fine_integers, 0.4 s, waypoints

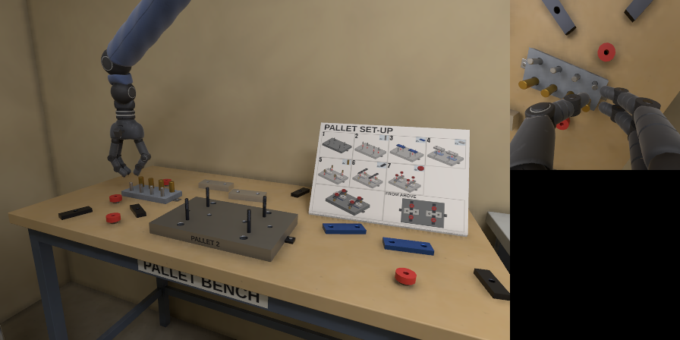R 811 -7 949, -1 0 -100, -4 100 0, 16, tips 0 -21 175, 15 18 177, -15 18 177. Base. Camera -187 -543 1239, 96 10 -26, 10 -99 1
81140,-746,94924,635,-31346,31,1578,0,-2074,17500,1517,1755,17691,-1517,1755,17691,0,0,0

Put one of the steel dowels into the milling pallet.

80895,-1126,91160,635,-31345,35,1450,0,-1968,17598,1517,1630,17791,-1517,1659,17784,2,-1,0
